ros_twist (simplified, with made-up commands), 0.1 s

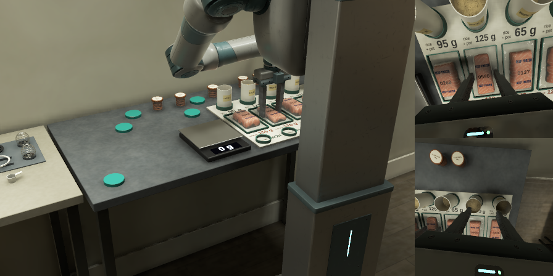R 603 -362 136, 0 0 -100, 0 -100 0, 75. L 442 -129 28, 0 0 -100, 9 -100 0, 59. Base. Camera -921 709 761, 81 -35 -47, -40 -92 -1

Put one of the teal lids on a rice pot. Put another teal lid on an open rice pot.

right_twist: {linear: {x: -0.003, y: 0.078, z: 0.010}, angular: {x: 0.00, y: 0.00, z: 0.00}}
right_gripper: {position: 0.075}
left_twist: {linear: {x: -0.006, y: 0.007, z: 0.121}, angular: {x: 0.00, y: 0.00, z: 0.00}}
left_gripper: {position: 0.059}
cmd_vel: {linear: {x: 0.000, y: 0.000}, angular: {z: 0.00}}
